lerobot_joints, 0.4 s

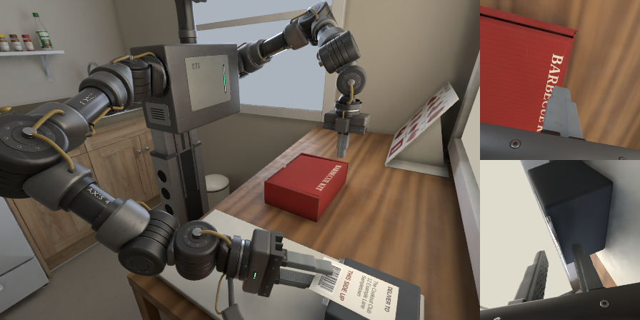R joints 73 62 -115 91 29 -2 -3, 665 -366 90, 86 47 -20, -22 0 -97, 32. L joints 112 -2 -125 75 -60 30 76, 588 46 137, 0 0 -100, 100 -5 0, 0. Torso joints 748. Base. Camera 733 -659 431, -54 73 -42, 81 58 -5
{"right_j1.pos": 72.7, "right_j2.pos": 61.6, "right_j3.pos": -115.2, "right_j4.pos": 91.5, "right_j5.pos": 29.0, "right_j6.pos": -1.7, "right_j7.pos": -2.8, "right_grip.pos": 29, "left_j1.pos": 111.7, "left_j2.pos": -2.3, "left_j3.pos": -124.9, "left_j4.pos": 74.8, "left_j5.pos": -60.2, "left_j6.pos": 30.1, "left_j7.pos": 75.6, "left_grip.pos": 0, "t1.pos": 748.1, "forward.pos": 0.0, "left.pos": 0.0, "turn_left.pos": 0.0}

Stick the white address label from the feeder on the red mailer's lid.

{"right_j1.pos": 72.8, "right_j2.pos": 62.0, "right_j3.pos": -115.1, "right_j4.pos": 92.0, "right_j5.pos": 28.9, "right_j6.pos": -1.8, "right_j7.pos": -3.0, "right_grip.pos": 29, "left_j1.pos": 111.7, "left_j2.pos": -2.3, "left_j3.pos": -124.9, "left_j4.pos": 74.8, "left_j5.pos": -60.2, "left_j6.pos": 30.1, "left_j7.pos": 75.6, "left_grip.pos": 0, "t1.pos": 748.1, "forward.pos": 0.1, "left.pos": 0.0, "turn_left.pos": 0.0}
